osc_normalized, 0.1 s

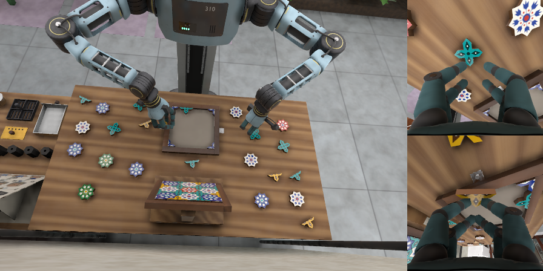R 436 -98 65, 15 34 -93, -93 38 -1, 12, tips 19 -13 131, 19 16 131, -19 6 130, -19 -6 130. L 422 247 60, 0 -1 -100, 74 -68 1, 27, tips 19 22 131, 19 -22 131, -19 -22 131, -19 22 131. Base. Camera 862 -6 897, -42 6 -91, -3 100 8

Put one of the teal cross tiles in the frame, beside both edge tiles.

[-0.058, 0.046, -0.004, -0.002, 0.003, 0.110, 1.00, 0.000, 0.000, 0.000, 0.000, 0.000, 0.000, 0.000, 0.000, 0.000, 0.000, 0.000, 0.000, 0.006, 0.029, -0.012, 0.000, 0.001, 0.026, 0.50, 0.000, 0.000, 0.000, 0.000, 0.000, 0.000, 0.000, 0.000, 0.000, 0.000, 0.000, 0.000, 0.000, 0.000, 0.000]
